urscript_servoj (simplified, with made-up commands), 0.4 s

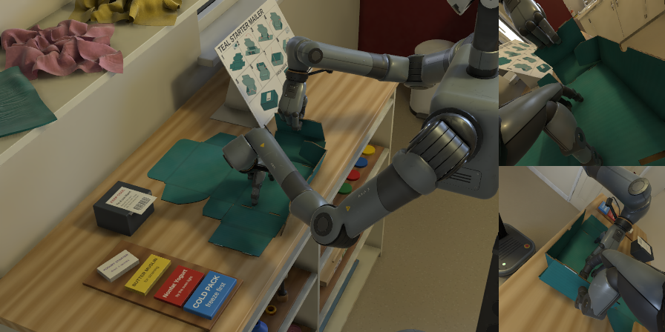R joints 36 39 -27 101 71 -94 -43, 549 -157 116, 0 -23 -97, 2 97 -23, 0, tips 17 35 108, 24 51 106, 6 45 63, -14 43 56. L joints 35 21 -31 83 64 -75 -47, 579 36 14, 0 -2 -100, -12 99 -2, 71, tips 17 14 121, 29 -103 124, 6 -44 75, -13 -40 67. Torso joints 737. Base. Camera -134 1408 1248, 38 -70 -60, -89 -44 -5
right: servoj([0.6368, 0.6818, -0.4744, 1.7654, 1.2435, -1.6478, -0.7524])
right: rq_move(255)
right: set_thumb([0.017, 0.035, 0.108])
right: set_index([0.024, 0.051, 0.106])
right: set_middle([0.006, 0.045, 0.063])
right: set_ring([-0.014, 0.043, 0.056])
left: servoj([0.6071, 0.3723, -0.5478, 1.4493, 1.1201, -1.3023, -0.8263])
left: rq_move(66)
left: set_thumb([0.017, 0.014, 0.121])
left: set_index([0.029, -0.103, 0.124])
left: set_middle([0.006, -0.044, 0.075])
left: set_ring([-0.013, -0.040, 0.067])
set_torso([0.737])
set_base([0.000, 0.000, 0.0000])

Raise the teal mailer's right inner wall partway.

right: servoj([0.7826, 0.5972, -0.6459, 1.7225, 1.1256, -1.7312, -0.6193])
right: set_thumb([0.019, 0.050, 0.100])
right: set_index([0.023, 0.042, 0.101])
right: set_ring([-0.013, 0.043, 0.056])
left: servoj([0.6091, 0.3596, -0.5739, 1.4029, 1.1023, -1.2860, -0.8437])
left: rq_move(106)
left: set_thumb([0.016, 0.008, 0.122])
left: set_index([0.028, -0.091, 0.127])
set_torso([0.736])
set_base([0.000, 0.000, 0.0003])
